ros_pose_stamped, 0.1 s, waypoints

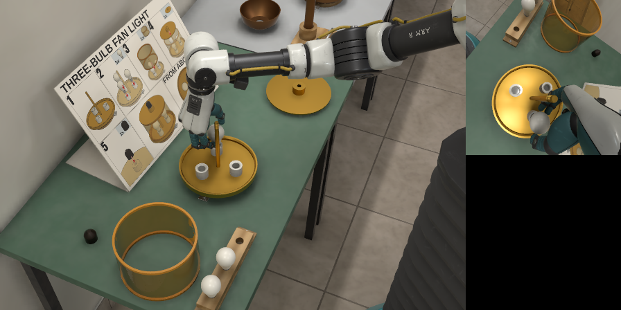R 375 -558 104, -42 -21 -88, 74 48 -47, 43, tips 15 18 125, 23 75 126, 6 76 125, -10 41 66, -22 39 59. Base. Camera 731 347 1115, -27 -61 -75, -91 41 -1
pose: {position: {x: 0.3752, y: -0.5585, z: 0.1041}, orientation: {x: -0.468, y: -0.850, z: 0.200, w: 0.138}}
gripper: {position: 0.0428}
thumb: {thumb_x: 0.0148, thumb_y: 0.0179, thumb_z: 0.1247}
index: {index_x: 0.0233, index_y: 0.0754, index_z: 0.1256}
middle: {middle_x: 0.0061, middle_y: 0.0759, middle_z: 0.1251}
ring: {ring_x: -0.0099, ring_y: 0.0405, ring_z: 0.0660}
little: {little_x: -0.0215, little_y: 0.0393, little_z: 0.0594}
base: {forward: 0.0000, left: 0.0000, turn_left: 0.000}

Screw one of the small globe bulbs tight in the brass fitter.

pose: {position: {x: 0.3759, y: -0.5585, z: 0.1036}, orientation: {x: -0.474, y: -0.846, z: 0.199, w: 0.139}}
gripper: {position: 0.0207}
thumb: {thumb_x: 0.0148, thumb_y: 0.0251, thumb_z: 0.1243}
index: {index_x: 0.0234, index_y: 0.0685, index_z: 0.1253}
middle: {middle_x: 0.0061, middle_y: 0.0709, middle_z: 0.1251}
ring: {ring_x: -0.0099, ring_y: 0.0405, ring_z: 0.0658}
little: {little_x: -0.0213, little_y: 0.0393, little_z: 0.0591}
base: {forward: -0.0001, left: -0.0003, turn_left: 0.001}
